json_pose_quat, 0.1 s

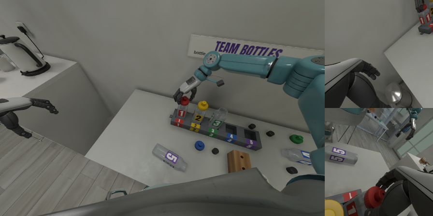R 493 -201 191, 0 0 -100, -11 99 0, 55, tips 15 11 125, 21 81 125, 4 82 125. L 397 373 293, 0 0 -100, -90 43 0, 85, tips 15 3 124, 21 -97 125, 4 -97 125. Base. Camera 127 -13 623, 61 -11 -78, -18 -98 0
{"right": {"position": [0.493, -0.201, 0.191], "rotation": [0.001, -0.057, 0.998, 0.000], "gripper": 0.055, "thumb": [0.015, 0.011, 0.125], "index": [0.021, 0.081, 0.125], "middle": [0.004, 0.082, 0.125]}, "left": {"position": [0.397, 0.373, 0.293], "rotation": [0.000, 0.534, -0.846, 0.002], "gripper": 0.085, "thumb": [0.015, 0.003, 0.124], "index": [0.021, -0.097, 0.125], "middle": [0.004, -0.097, 0.125]}, "base": [0.000, 0.000, 0.000]}

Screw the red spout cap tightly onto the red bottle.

{"right": {"position": [0.494, -0.201, 0.191], "rotation": [0.001, -0.052, 0.999, 0.000], "gripper": 0.047, "thumb": [0.015, 0.015, 0.125], "index": [0.021, 0.076, 0.125], "middle": [0.004, 0.077, 0.125]}, "left": {"thumb": [0.015, 0.003, 0.125]}}
